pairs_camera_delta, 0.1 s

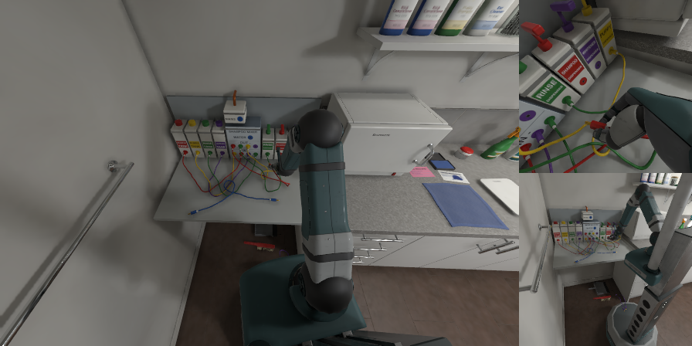R 67 -32 963, -64 -2 77, 76 9 64, 2, tips 17 34 124, 16 57 125, 7 45 62. Base. Head -10 49. Camera 1661, 0 -65 -76

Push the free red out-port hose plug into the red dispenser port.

position x=+34 y=-20 z=+26 rotation rx=-3.4 ry=+3.0 rz=+15.3 grip=-2 thumb thumb_x=+4 thumb_y=+27 thumb_z=-12 index index_x=+5 index_y=-27 index_z=-14 middle middle_x=+0 middle_y=+0 middle_z=+0 | base forward=+0 left=+0 turn_left=+0.0 | head pan=-0.1 tilt=+0.0
